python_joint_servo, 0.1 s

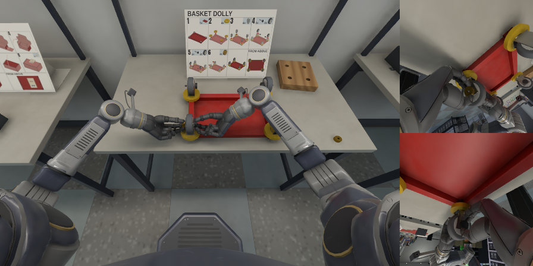R joints 36 45 -66 77 93 -82 123, 476 8 86, -2 100 0, -26 -1 -97, 18, tips 12 30 124, 24 61 125, 6 64 125, -10 43 56, -22 42 51. L joints 61 48 -85 88 97 -67 103, 472 70 85, 3 -100 1, -12 1 99, 20, tips 17 -29 124, 23 -64 125, 6 -63 125, -10 -40 60, -21 -40 54. Torso joints 550. Base. Head 0 57. Camera 104 0 598, 54 0 -84, 0 -100 0
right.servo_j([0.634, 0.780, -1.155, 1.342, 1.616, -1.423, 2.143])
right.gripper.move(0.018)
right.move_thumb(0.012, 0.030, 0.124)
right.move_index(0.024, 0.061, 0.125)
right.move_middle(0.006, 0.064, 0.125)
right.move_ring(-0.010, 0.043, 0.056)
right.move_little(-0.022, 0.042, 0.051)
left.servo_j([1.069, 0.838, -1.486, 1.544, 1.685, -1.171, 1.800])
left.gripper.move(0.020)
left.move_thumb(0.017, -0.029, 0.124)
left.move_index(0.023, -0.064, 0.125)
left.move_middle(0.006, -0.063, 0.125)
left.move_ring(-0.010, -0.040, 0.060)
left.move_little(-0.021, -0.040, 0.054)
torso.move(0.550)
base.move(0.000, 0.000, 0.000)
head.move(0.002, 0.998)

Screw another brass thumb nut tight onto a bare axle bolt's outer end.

right.servo_j([0.495, 0.870, -1.107, 1.088, 1.834, -1.614, 2.350])
right.gripper.move(0.003)
right.move_thumb(0.016, 0.047, 0.119)
right.move_index(0.023, 0.054, 0.122)
right.move_middle(0.006, 0.056, 0.122)
right.move_ring(-0.010, 0.043, 0.055)
right.move_little(-0.021, 0.042, 0.051)
left.servo_j([1.259, 0.672, -1.564, 1.666, 1.515, -0.982, 1.442])
left.gripper.move(0.005)
left.move_thumb(0.016, -0.045, 0.120)
left.move_index(0.022, -0.059, 0.123)
left.move_middle(0.006, -0.056, 0.122)
left.move_ring(-0.010, -0.041, 0.057)
left.move_little(-0.021, -0.041, 0.052)
